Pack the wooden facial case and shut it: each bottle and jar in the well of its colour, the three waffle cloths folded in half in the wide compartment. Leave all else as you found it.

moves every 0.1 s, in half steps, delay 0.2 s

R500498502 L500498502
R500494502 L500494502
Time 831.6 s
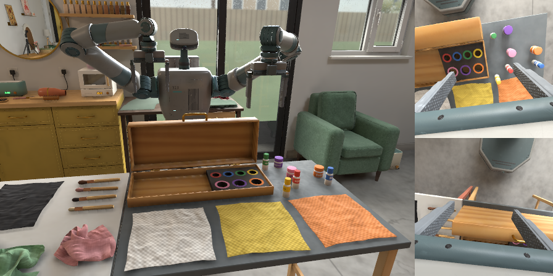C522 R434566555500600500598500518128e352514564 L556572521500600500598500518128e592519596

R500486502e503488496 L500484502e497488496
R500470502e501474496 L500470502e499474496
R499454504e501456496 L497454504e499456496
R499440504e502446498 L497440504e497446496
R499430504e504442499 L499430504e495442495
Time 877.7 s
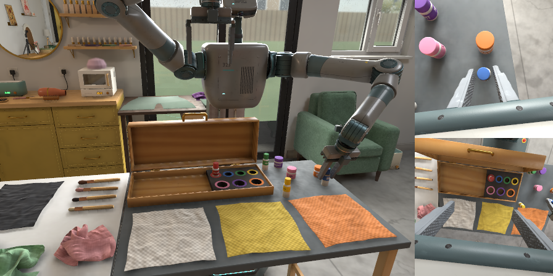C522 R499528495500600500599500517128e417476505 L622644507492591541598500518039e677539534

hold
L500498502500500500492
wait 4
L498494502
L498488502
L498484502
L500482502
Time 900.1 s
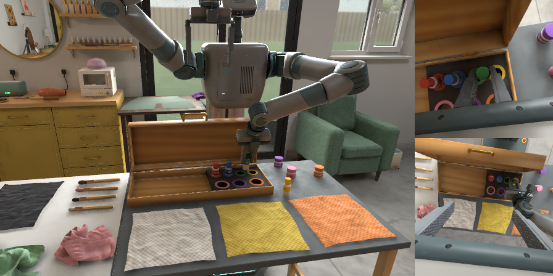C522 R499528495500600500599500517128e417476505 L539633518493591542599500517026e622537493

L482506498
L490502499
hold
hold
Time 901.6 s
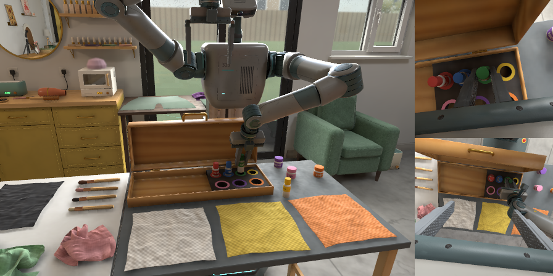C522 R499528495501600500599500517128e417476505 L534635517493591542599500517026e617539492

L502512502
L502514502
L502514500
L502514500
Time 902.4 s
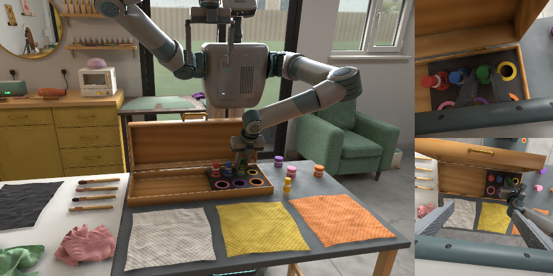C522 R499528495501600500599500517128e417476505 L534639517493591542599500517026e616543492

L502514502
L502510502
L500506502
hold
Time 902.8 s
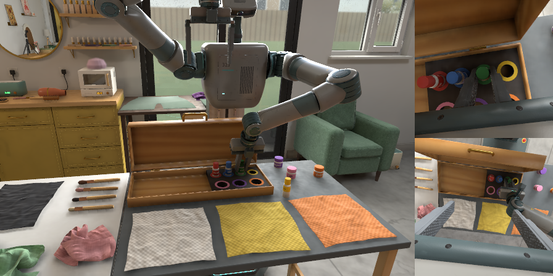C522 R499528495501600500599500517128e417476505 L534642517493591542599500517026e616545492

L502498502
hold
hold
hold
hold
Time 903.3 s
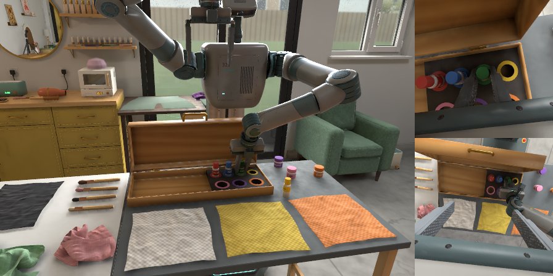C522 R499528495500600500599500517128e417476505 L534642517493591542599500517026e616545492

hold
L500498502500500500510
L500498502500500500508
hold
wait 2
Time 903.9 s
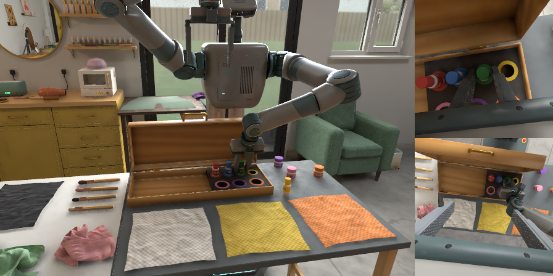C522 R499528495501600500599500517128e417476505 L534642517493591542599500517035e616545492

hold
L502488502
L502474502
L502450502
L506432501
L524422489
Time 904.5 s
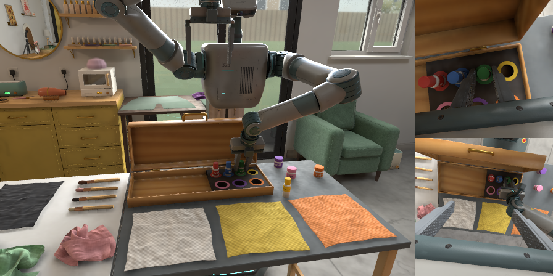C522 R499528495501600500599500517128e417476505 L534640517493591542599500517034e616544492

L546422471500498500503
L568442458
L579466445500498500505e566472524
Re502502496 L586488440
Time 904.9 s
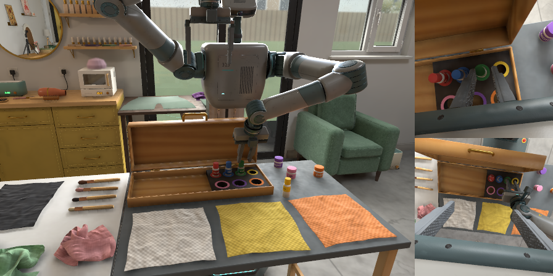C522 R499528495501600500599499517128e417476505 L538628514492591541598500518037e621537493

L591498432500500500503
L593504431
L595502427e555504527
L593504427e545500524
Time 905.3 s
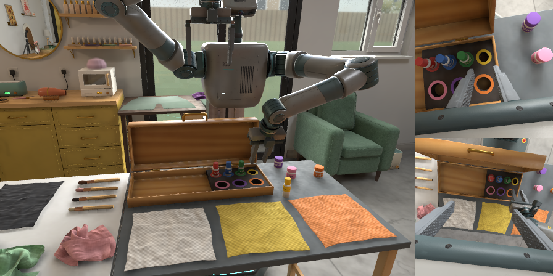C522 R499528495500600500599500517128e417476505 L552626504492591542598500518042e632534497

L591508428
L582514435
L573518442
L556520456
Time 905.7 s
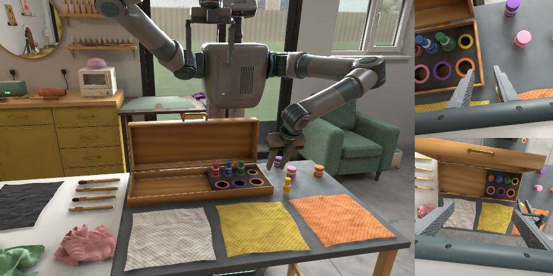C522 R499528495500600500599500517128e417477505 L566627492492590542598501518042e641534501

L540518471
L522510485
hold
hold
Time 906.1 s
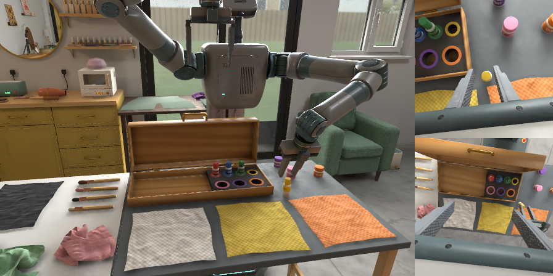C522 R499528495500600500599500517128e417477505 L575630485492590542598500518042e644537503

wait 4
L498498502
hold
hold
hold
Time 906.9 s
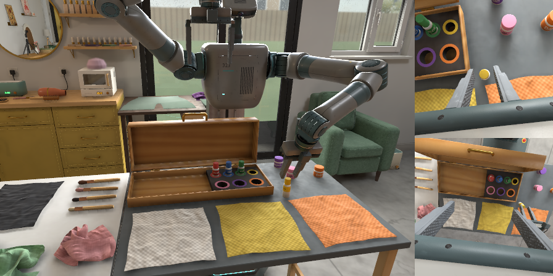C522 R499528495500600500599500517128e417477505 L576630484492591542598500518042e644537503

hold
L500504502
L500510502
L500518502
L500526502
L500534502
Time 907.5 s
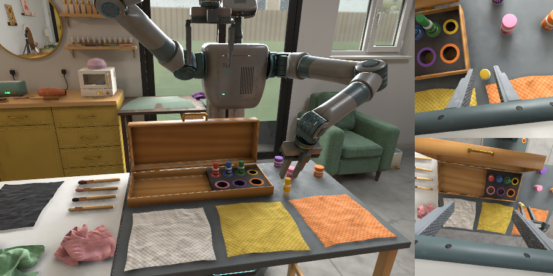C522 R499528495500600500599500517128e417477505 L576631484492591542598500518042e644537503

L502542502
L502546502e489526495
L502546502
L500538502
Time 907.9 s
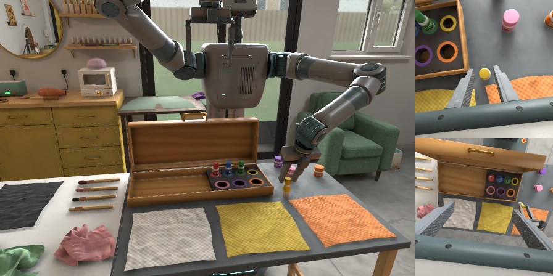C522 R499528495500600500599500517128e417477505 L576636484492591542598500518042e643541503

L500528502
L500516502
hold
hold
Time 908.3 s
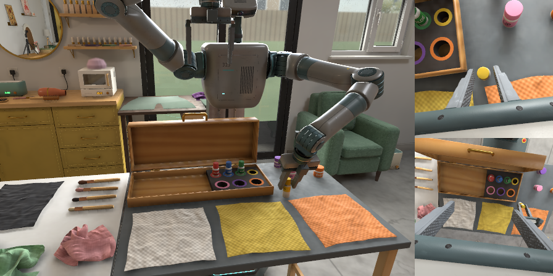C522 R499528495500600500599500517128e417476505 L576643484492590542598500518042e642544502

L502500502500500500478
hold
L500498502
L500498502
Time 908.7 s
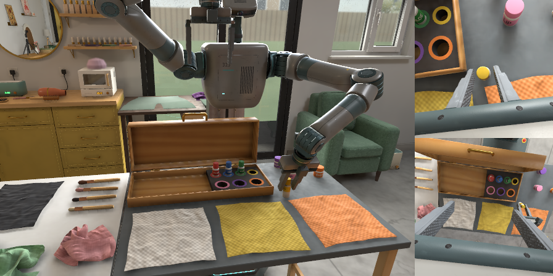C522 R499528495500600500599500517128e417476505 L576644484492591542598500518041e642545502

hold
L500498502500500500492
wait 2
L500496502
L502492502
L502488502
L502486502
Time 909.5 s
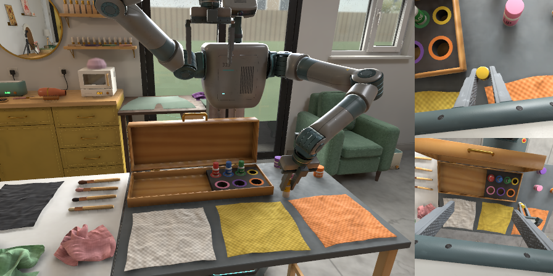C522 R499528495500600500599500517128e417476505 L576644484492590542598500518027e642545502

L500484502
L500484502
L500482502
L500484502
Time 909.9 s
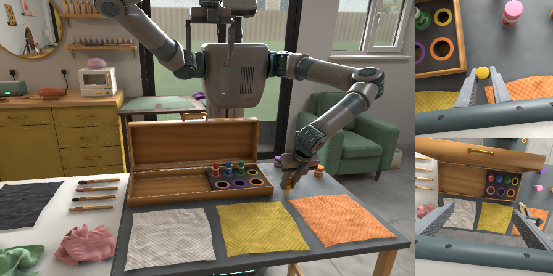C522 R499528495500600500599500517128e417476505 L576642484492590542598500518027e642544502

L500484502
L500484504
L500484504
L500482504
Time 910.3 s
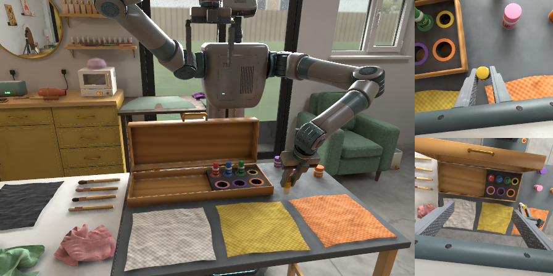C522 R499528495500600500599500517128e417476505 L576640484492591542598500518027e642543502

L500482504
L500482504
L497484506
L497484506
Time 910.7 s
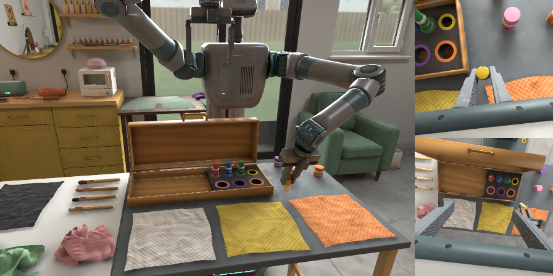C522 R499528495500600500599500517128e417476505 L576637484492590542598500518027e643541503

L497484506
L497484506
L497484508
L497484508
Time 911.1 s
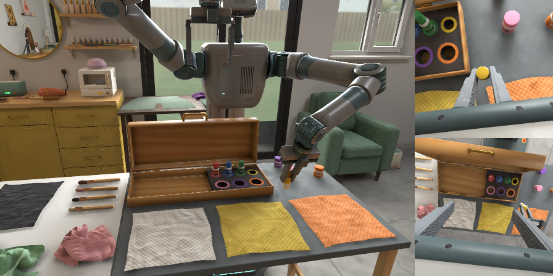C522 R499528495500600500599500517128e417476505 L575635485492590542598500518027e643540503

L497484508
L495484507
L495484507
L495484507
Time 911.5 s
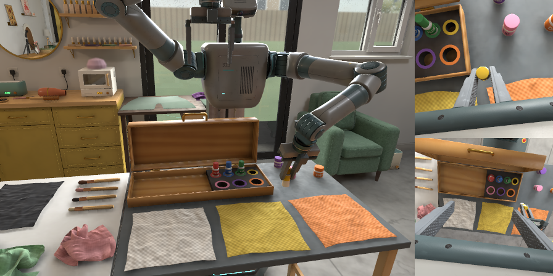C522 R499528495500600500599500517128e417476505 L575633486492590542598500518027e644539503

L497486508
hold
hold
hold
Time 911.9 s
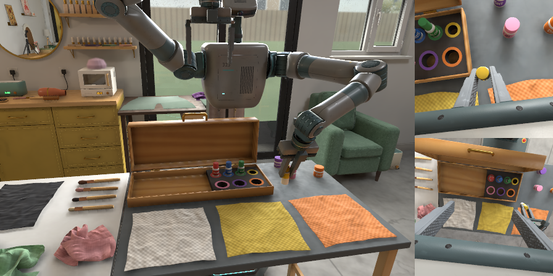C522 R499528495500600500599500517128e417476505 L574631486492591542598500518027e644538503

L498498504
L495498507e495496495
L490498513
L488498517
L483498520
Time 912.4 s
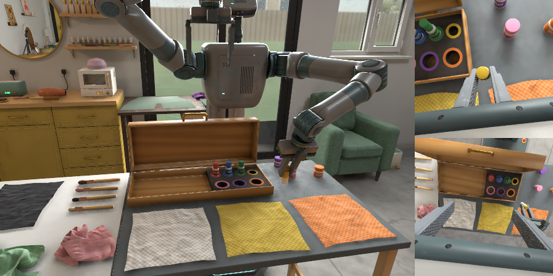C522 R499528495500600500599500517128e417476505 L573630487492590542598500518027e644537503

L479498524
L475498527
L472498533
L467498538
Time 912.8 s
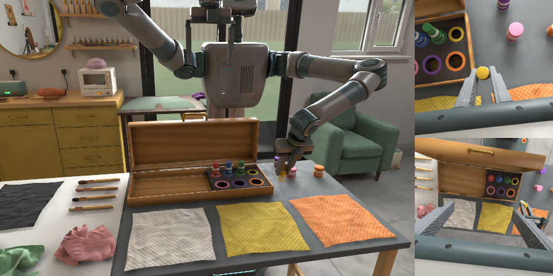C522 R499528495500600500599500517128e417476505 L571630490492591542598500518027e643536503

L465498542
L460498546
Re502502498 L458498549e477498487
L453498553
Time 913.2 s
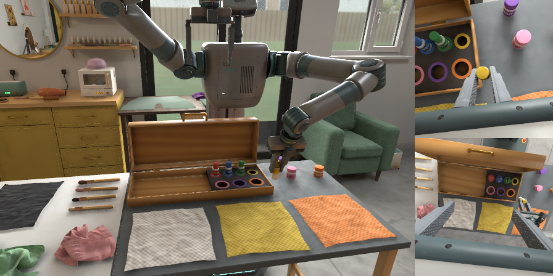C522 R499528495500600500599500517128e417476505 L565630496492591542598500518027e642537502

L451500553
L453500555
L455502555
L459504555
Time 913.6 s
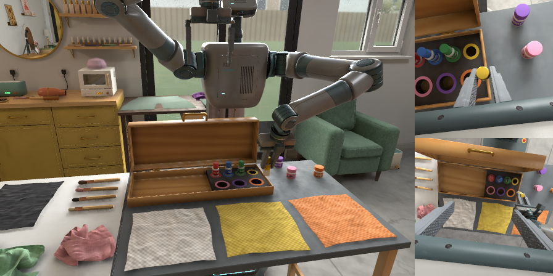C522 R499528495500600500599500517128e417476505 L558630503492591542598500518027e638536500

L465506554
L472508549
L477510542e483508492
L482512536e481504492
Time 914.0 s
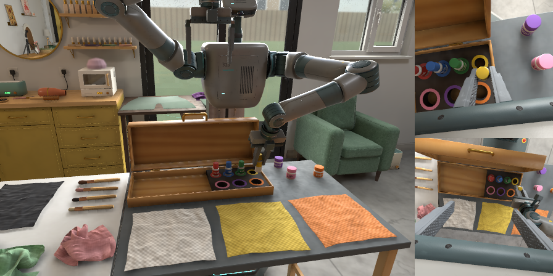C522 R499528495500600500599500517128e417476505 L551631512492591542598500518027e634537498

L486512531e487508494
L491508525e490510497
Re502504496 L494506519e494508497
hold
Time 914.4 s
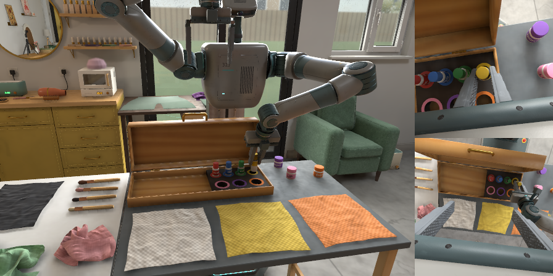C522 R499528495500600500599500517128e417476505 L548633517492590542598500518027e631538497

hold
hold
hold
hold
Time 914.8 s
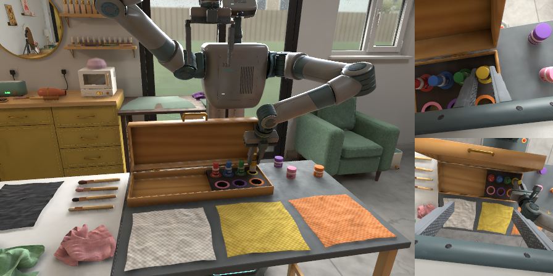C522 R499528495500600500599500517128e417476505 L547634519492590542598500518027e630539496

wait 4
L504502502
L504506502
L504510502
L502512502
L502514502
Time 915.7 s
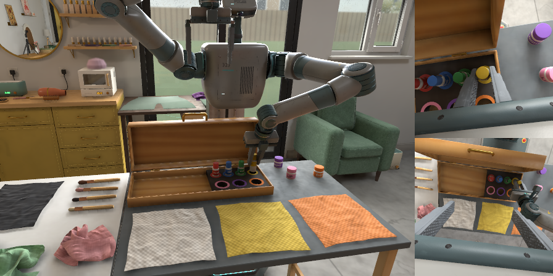C522 R499528495500600500599500517128e417476505 L548635519492590542598500518027e630539496

L500514502
L500514502
L500512502
L502512502
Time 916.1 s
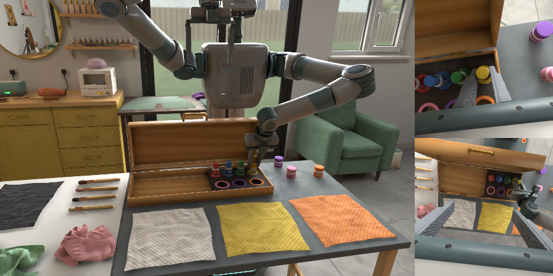C522 R499528495500600500599500517128e417476505 L548637519492590542598500518027e630541496

L502512502
L502514502
L500514502
L500514502
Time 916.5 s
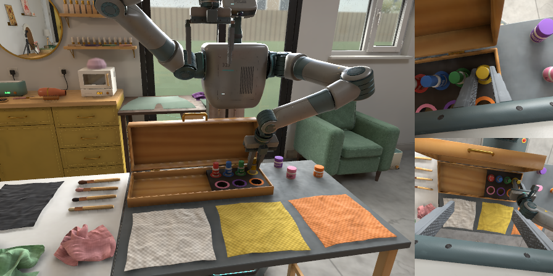C522 R499528495500600500599500517128e417476505 L548639519492590542598500518027e630543496

L500514502
L502510502
L502506502
L502498502
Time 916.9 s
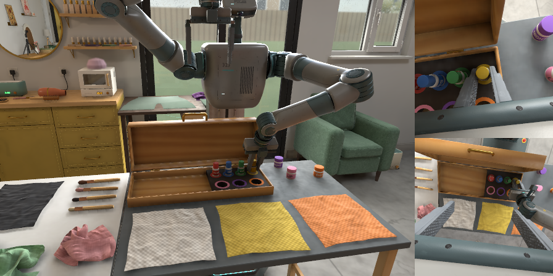C522 R499528495500600500599500517128e417476505 L548642519492590542598500518027e630545496

hold
hold
hold
hold
hold
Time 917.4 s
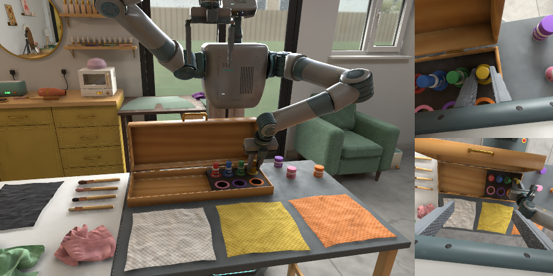C522 R499528495500600500599500517128e417476505 L548642519492590542598500518027e630545496

L502498502500500500510
L502498502500500500506
hold
hold
hold
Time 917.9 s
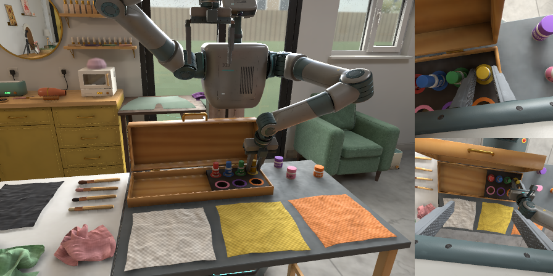C522 R499528495500600500599500517128e417476505 L548642519492590542598500518033e630545496

hold
L500488502
L500472502
L500450502
L504434502498500500503
L530426504
L560430507500500500507
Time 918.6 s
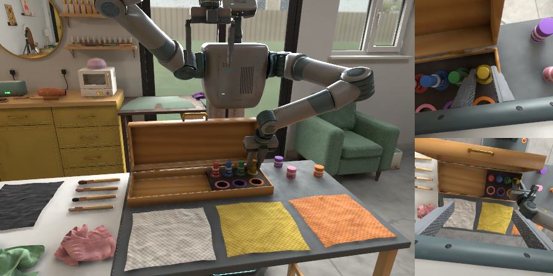C522 R499528495500600500599500517128e417476505 L548639519492590542598500518033e630543496

L588452509e585460545
Re502502496 L604478509502500500509e591476551
L612504505e596492558
L616516504500500500506e595502564
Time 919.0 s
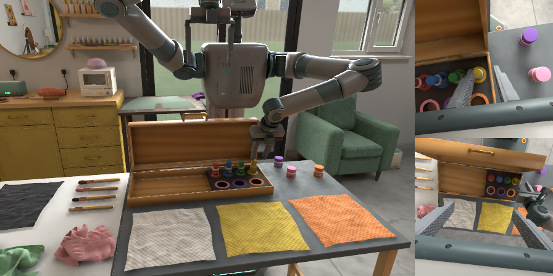C522 R499528495501600500599499517128e417477505 L555628519492591541598500518043e638535500

L616528506e587512565
L612532507e583514566
L600538508e567520559
L586542508e556522551
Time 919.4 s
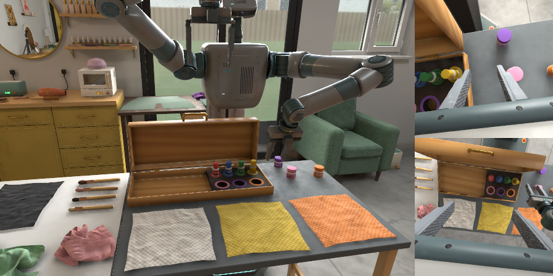C522 R499528495500600500599500517128e417476505 L573629520492591541598501518058e654534510

L566536508e538518537
L545528507
L526516505
hold
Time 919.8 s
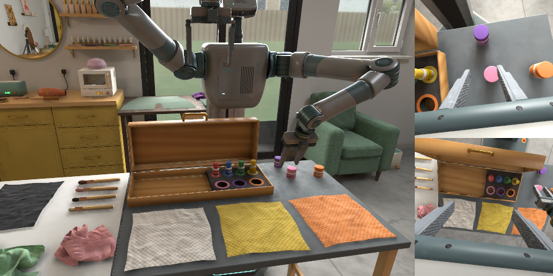C522 R499528495500600500599500517128e417476505 L588636521492591542598501518058e665537519

hold
hold
hold
hold
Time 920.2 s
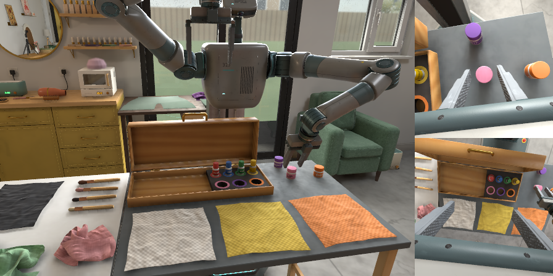C522 R499528495500600500599500517128e417476505 L591638521492591541598500518058e666538521

hold
L498498500
hold
hold
L498498502
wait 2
L500504502
L500510502
L500522502
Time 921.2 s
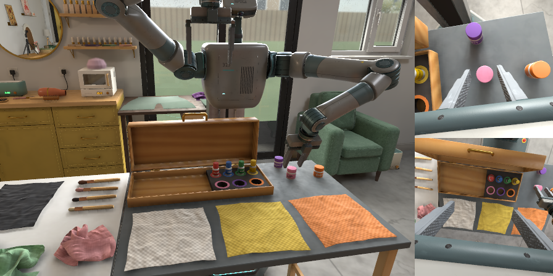C522 R499528495500600500599500517128e417476505 L591638521492591541598500518058e666538521

L500528502
L500530502
L500526500
hold
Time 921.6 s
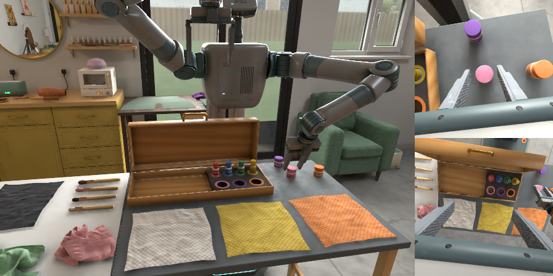C522 R499528495500600500599500517128e417476505 L591642521492591542598500518058e666540521

L500508502
hold
L500500502500500500475
hold
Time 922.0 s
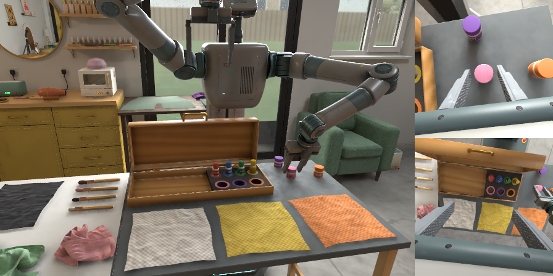C522 R499528495500600500599500517128e417476505 L591644521492591542598500518058e665542520

hold
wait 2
L498498502498500500492
hold
hold
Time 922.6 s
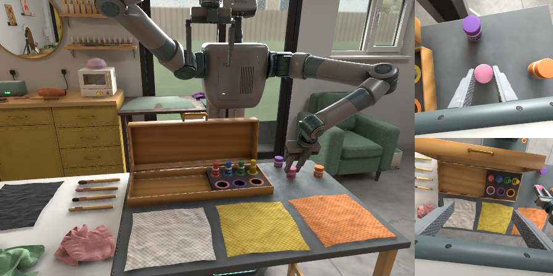C522 R499528495500600500599500517128e417476505 L591644521492591542598500518039e665542520

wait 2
L500496502
L500492502
L500488502
L500484502
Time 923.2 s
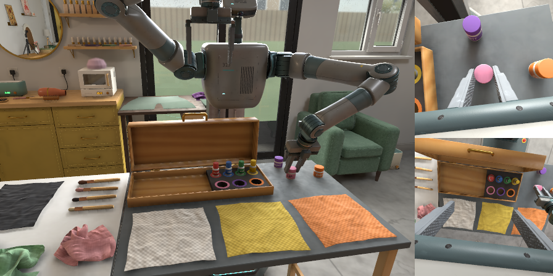C522 R499528495500600500599500517128e417476505 L590644521492591541598500518039e665542520

L500484502
L500484502
L500484502
L500482502
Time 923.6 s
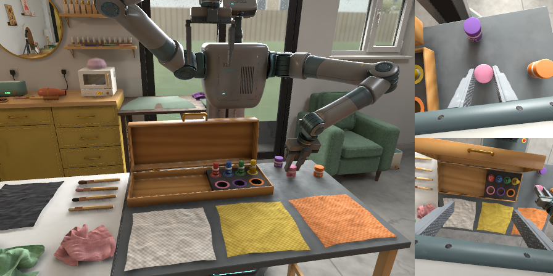C522 R499528495500600500599500517128e417476505 L591642521492591541598500518039e666541521

L500482500
L500482500
L500484500
L498484500
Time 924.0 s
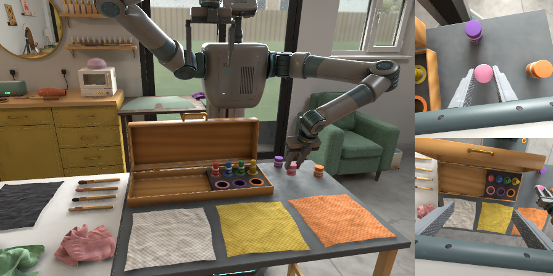C522 R499528495500600500599500517128e417476505 L590640521492591541598500518039e666540521

L498484500
L496484500
L496484500
L494484499e493484493
